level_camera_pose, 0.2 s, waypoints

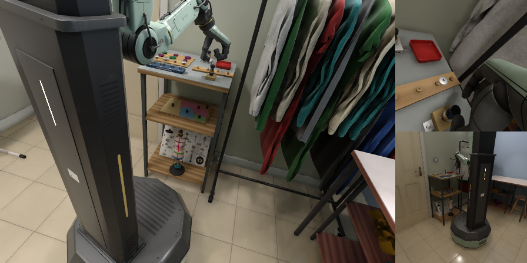R 113 305 953, 0 100 1, 93 0 38, 21, tips 22 27 129, 23 83 130, 8 52 89, -14 48 80. Base. Camera 1209, 8 60 80, 99 -13 0
R528576488500600501593500538021t500500500i500500500m500500500r500500500 B500500500

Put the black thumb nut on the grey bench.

R528577488500600500598500522021t500501499i500498500
